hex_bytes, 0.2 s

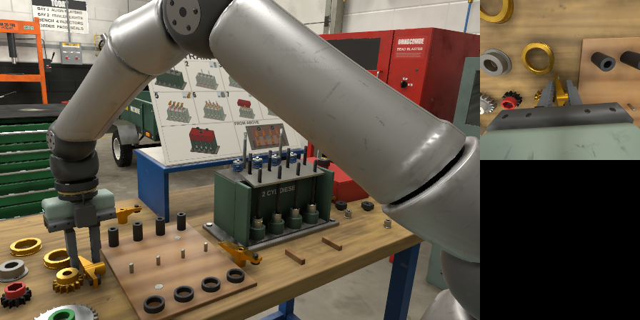R -269 354 581, 5 100 -7, 80 0 61, 26. Base. Camera 366, 1 26 97, 100 -4 0

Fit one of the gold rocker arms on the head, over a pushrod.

801800812800800800FFF800800800
